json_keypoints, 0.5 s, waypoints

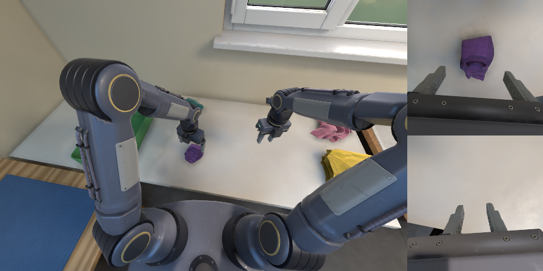R 425 -240 170, -1 0 -100, 22 -98 0, 39. L 427 78 97, 0 0 -100, -43 -90 0, 104. Base. Head 3 55. Camera 45 3 727, 57 3 -82, 5 -100 0
{"right": {"points": [425.5, -240.2, 290.2, 418.4, -210.8, 170.3, 431.3, -268.9, 170.1]}, "left": {"points": [427.2, 78.3, 217.5, 400.1, 22.1, 97.7, 453.9, 133.6, 97.2]}, "base": [0.0, 0.0, 0.000], "head": [0.051, 0.960]}

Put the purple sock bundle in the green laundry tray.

{"right": {"points": [425.5, -240.2, 290.3, 418.4, -210.7, 170.5, 431.3, -268.8, 170.2]}, "left": {"points": [428.1, 71.6, 134.3, 401.7, 16.7, 14.6, 454.1, 125.5, 14.1]}, "base": [0.0, 0.1, 0.000]}
